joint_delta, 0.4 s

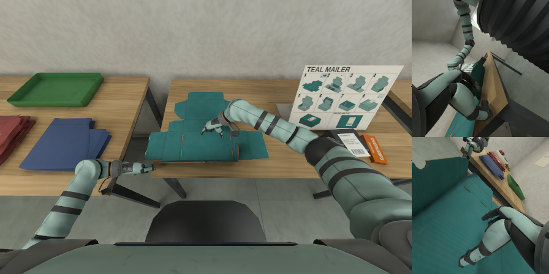R joints 53 32 -54 85 93 -68 -14, 481 -28 42, -1 -1 -100, 16 99 -2, 61, tips 13 -11 103, 13 89 103, 6 36 62. L joints -9 37 0 105 127 -83 -72, 314 234 18, 24 -48 -85, -5 86 -50, 13, tips 14 -20 91, 14 -55 92, 5 -37 63. Torso joints 262. Base. Head 0 52. Camera 119 1 595, 53 0 -85, 0 -100 0

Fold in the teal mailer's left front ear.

R478479496463479528457501t501500500i500500500m500500500 L501501499499502498501491t501495500i501508500m500500500 B500500500
